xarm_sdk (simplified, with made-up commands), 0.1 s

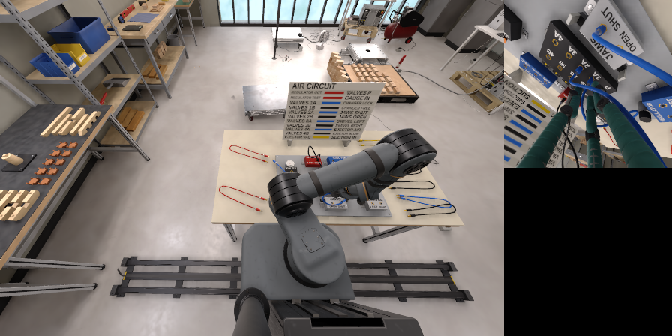R 417 -254 105, 49 -3 -87, -87 4 -49, 24. Base. Head 0 57. Camera 10 168 911, 54 0 -84, 0 -100 0
arm.set_servo_cartesian([416.7, -253.9, 104.6, -150.4, -0.3, -93.1])
arm.set_gripper_position(162)
base.move(0.0, 0.0, 0.0)
head.move(-0.1, 57.2)

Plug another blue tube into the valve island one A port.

arm.set_servo_cartesian([416.6, -251.6, 106.0, -150.4, -0.4, -101.8])
base.move(0.0, -0.2, 0.0)
